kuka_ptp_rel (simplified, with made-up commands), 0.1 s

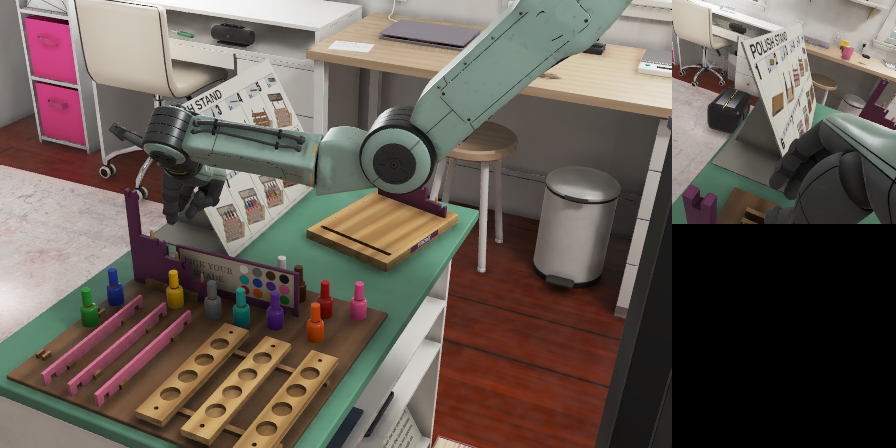R joints 18 33 60 -41 -84 110, 666 -344 146, 29 -18 -94, -51 -86 1, 18, tips 19 38 148, 31 74 150, 8 75 150, -13 48 80. Torso joints 706. Base. Camera 480 900 803, -6 -87 -48, -100 6 2

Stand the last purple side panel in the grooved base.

PTP_REL {A1 -0.70, A2 1.45, A3 -2.56, A4 0.08, A5 0.82, A6 0.82}
GRIP(18.0)
